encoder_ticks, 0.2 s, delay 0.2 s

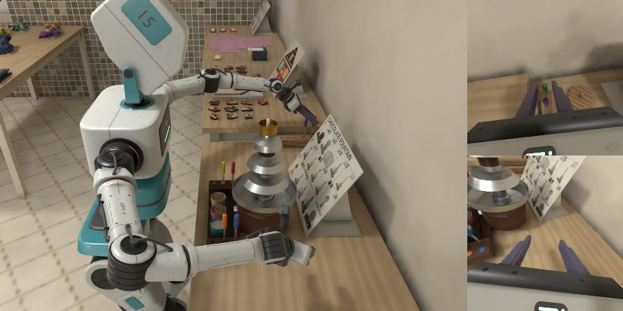R joints 86 74 -98 97 -50 43 -59, 530 -265 136, 39 66 -64, 87 -50 0, 74. L joints 86 51 -100 40 -68 33 -19, 739 553 136, 75 2 -66, 1 -100 -2, 36. Torso joints 331. Base. Camera 336 -1056 910, 1 86 -51, 100 -2 0
3029,2892,928,3155,1474,2533,1375,74,3029,2628,910,2506,1271,2418,1831,36,331,0,0,2048

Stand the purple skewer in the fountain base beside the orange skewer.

3029,2892,928,3154,1474,2533,1375,74,3031,2630,907,2510,1269,2417,1835,0,331,0,0,2048
